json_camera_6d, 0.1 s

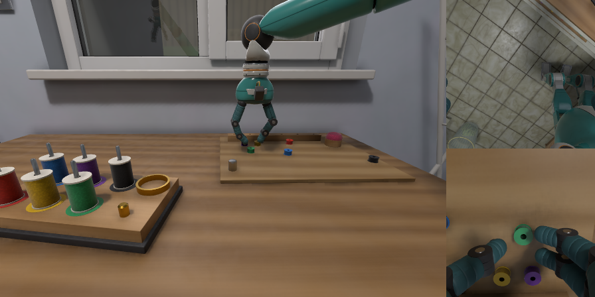R 77 -29 512, 1 94 35, -100 2 -2, 25, tips 0 -22 146, 12 21 146, -12 21 146. L -467 -239 -170, 0 94 34, 83 -19 53, 126, tips 0 75 145, 12 -74 147, -12 -74 147. Base. Head -34 20. Camera 197, 0 -94 -34
{"right": {"position": [0.077, -0.029, 0.512], "rotation": [0.028, 0.345, -0.938, -1.000, 0.016, -0.024], "gripper": 0.025, "thumb": [0.000, -0.022, 0.146], "index": [0.012, 0.021, 0.146], "middle": [-0.012, 0.021, 0.146]}, "left": {"position": [-0.467, -0.239, -0.170], "rotation": [-0.559, -0.281, 0.780, 0.829, -0.190, 0.526], "gripper": 0.126, "thumb": [0.000, 0.075, 0.145], "index": [0.012, -0.074, 0.147], "middle": [-0.012, -0.074, 0.147]}, "base": [0.000, 0.000, 0.000], "head": [-0.593, 0.347]}

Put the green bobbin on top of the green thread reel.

{"right": {"position": [0.076, -0.014, 0.518], "rotation": [0.028, 0.345, -0.938, -1.000, 0.017, -0.024], "gripper": 0.025, "thumb": [0.000, -0.022, 0.145], "index": [0.012, 0.021, 0.146], "middle": [-0.012, 0.021, 0.146]}, "left": {"position": [-0.467, -0.239, -0.170], "rotation": [-0.559, -0.281, 0.780, 0.829, -0.190, 0.526], "gripper": 0.126, "thumb": [0.000, 0.075, 0.145], "index": [0.012, -0.074, 0.147], "middle": [-0.012, -0.074, 0.147]}, "base": [0.000, 0.000, 0.000], "head": [-0.591, 0.347]}
